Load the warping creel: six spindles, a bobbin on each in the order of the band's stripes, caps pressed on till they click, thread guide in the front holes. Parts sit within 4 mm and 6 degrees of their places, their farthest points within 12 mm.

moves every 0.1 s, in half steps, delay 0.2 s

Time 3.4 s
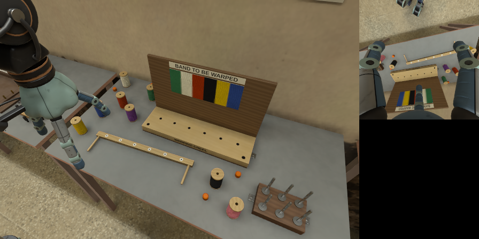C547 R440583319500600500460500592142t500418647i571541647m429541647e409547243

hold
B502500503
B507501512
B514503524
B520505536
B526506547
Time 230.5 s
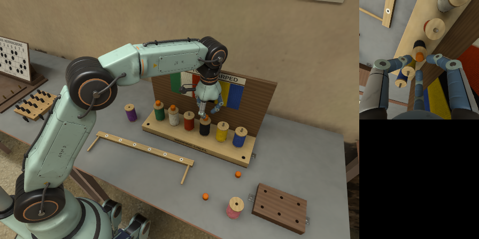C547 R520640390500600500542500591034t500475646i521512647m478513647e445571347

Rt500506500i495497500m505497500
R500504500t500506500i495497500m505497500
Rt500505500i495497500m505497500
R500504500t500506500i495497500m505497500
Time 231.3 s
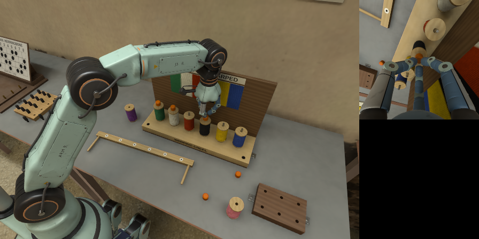C547 R520642390500600500542500591006t500489647i510506647m490506647e445571348

R500504500t500505500m505497500
R500512500t500503498i495497497m505497497
R500522500t500504498i494496497m506496497
R498526500t500505498i493496497m506496497
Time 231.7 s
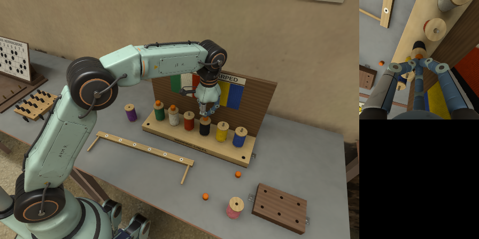C547 R520643390500600500542500591000t500492647i507504647m493504647e446571348

R498534500t500505498
R500536500t500508497i491495496m509496496
hold
hold
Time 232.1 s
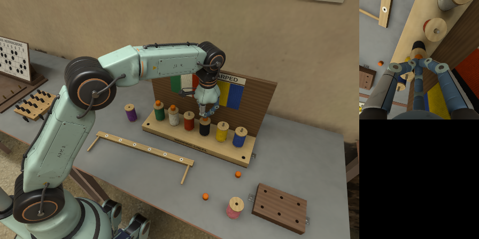C547 R520644390502600501542499591000t500492647i506503647m493503647e445571348

hold
R500516500t500507496
R500502500t500501498i498499498m503500498
R500500500t500489499i510505500m492506500
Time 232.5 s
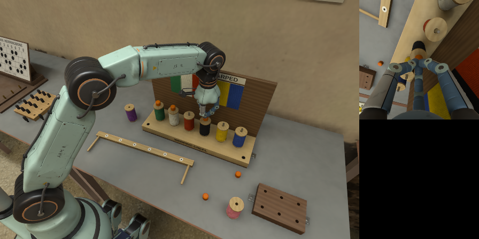C547 R520644390501600500542499591000t500492647i505503646m494503646e445571348

R500496500t500486499i517510500m484510500
R496470499500500498500t500483500i516510500
R490440500501500496500m489507501
R477414503500504490500
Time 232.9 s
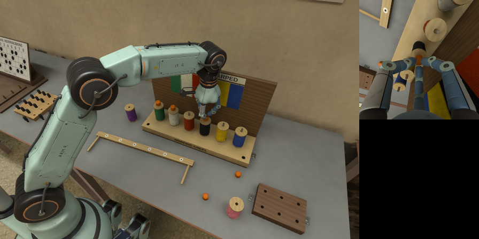C547 R520641390501600500542500591025t500479646i518510646m482510646e445571347

R466402507499506484500
R462400517500506480500
R462400525500506480500
R464404536498506479500
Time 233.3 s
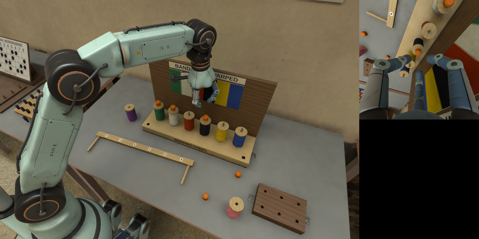C547 R513619392514599500545494589037t500473646i523514646m477514647e434562344

R465406544498506479500
R464414556500506482500
R466422569500506482500
R469438581500506480500
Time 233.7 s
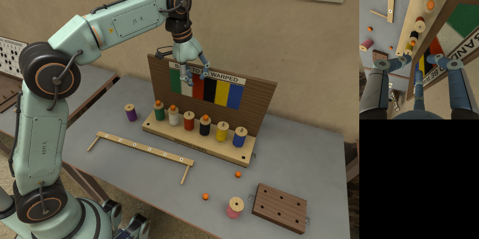C547 R506601401527596498548488587037t500473646i523514646m477514647e427559346

R471454592500506480500
R471478602500506480500
R474504607500506480500
R477530603498508479500
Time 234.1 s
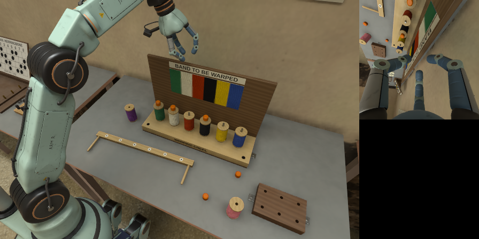C547 R500590419541591497549481585037t500473646i523514646m477514647e427566357

R480550596498506479500
R482568586500506480500
R483578574500506480500
R483586562500504482500
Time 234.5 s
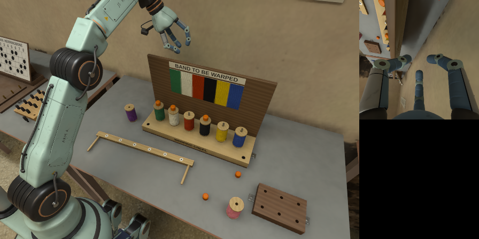C547 R496599440554584493551474582037t500473646i523514646m477514647e426578373

R485594556501504486500
R487602546502502492500
R488602536
R490606529
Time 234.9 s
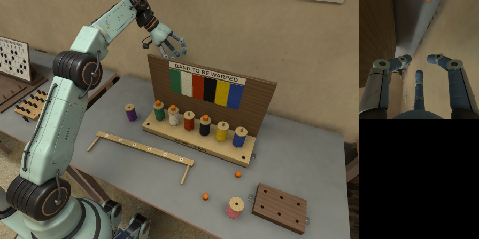C547 R493619453562578491550469581037t500473646i523514646m477514647e422583379

R492604521
R493610515
R496608509
R501606504
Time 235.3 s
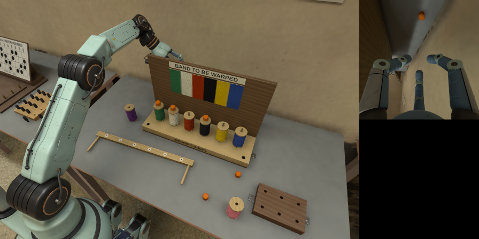C547 R491643458562578491550469581037t500473646i523514646m477514647e422588382

R506606501
R511588498500500500500
R515564495
R511534496
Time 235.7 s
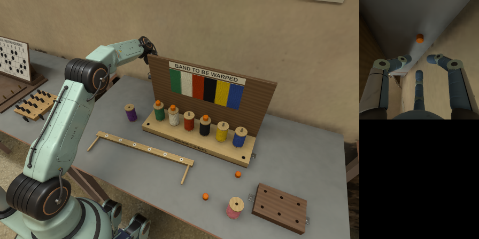C547 R492664458562578491550469581037t500473646i523514646m477514647e424594386

hold
hold
hold
R506516501
R514532501
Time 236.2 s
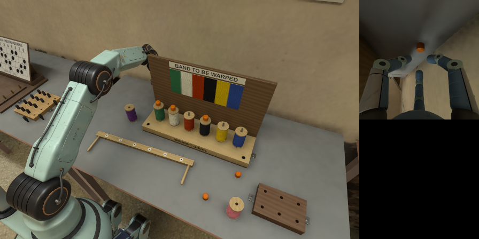C547 R494669458562578491550469581037t500473646i523514646m477514647e425596386

R516538501
R514534501
R510526500
R508516500
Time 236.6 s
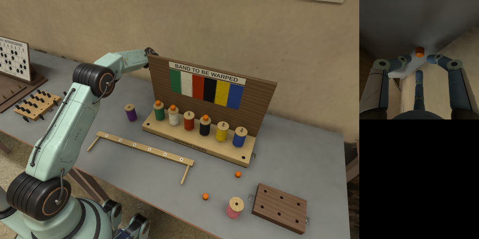C547 R496675458562578491550469581037t500473646i523514646m477514647e427600388

hold
hold
R500500500
hold
